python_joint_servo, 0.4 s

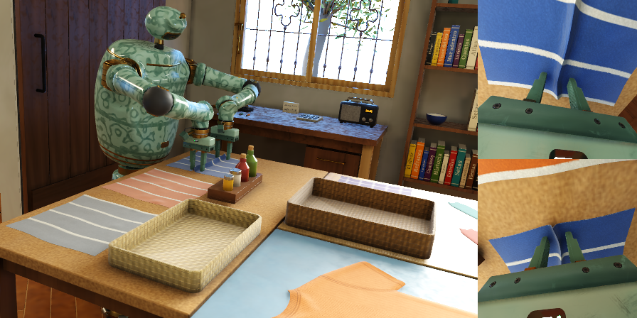R joints 96 34 -106 126 -134 93 -23, 375 -113 13, 0 0 -100, -100 1 0, 31. L joints 91 33 -100 124 103 -99 33, 379 103 13, 0 0 -100, -100 1 0, 40. Torso joints 234. Base. Camera 1133 -1570 505, -36 89 -26, 91 40 8
right.servo_j([1.671, 0.593, -1.848, 2.199, -2.346, 1.626, -0.397])
right.gripper.move(0.031)
left.servo_j([1.588, 0.577, -1.753, 2.169, 1.790, -1.720, 0.571])
left.gripper.move(0.040)
torso.move(0.234)
base.move(0.000, 0.000, 0.000)

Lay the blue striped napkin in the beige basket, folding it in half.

right.servo_j([1.674, 0.602, -1.842, 2.209, -2.343, 1.623, -0.397])
right.gripper.move(0.012)
left.servo_j([1.598, 0.579, -1.751, 2.176, 1.807, -1.722, 0.575])
left.gripper.move(0.020)
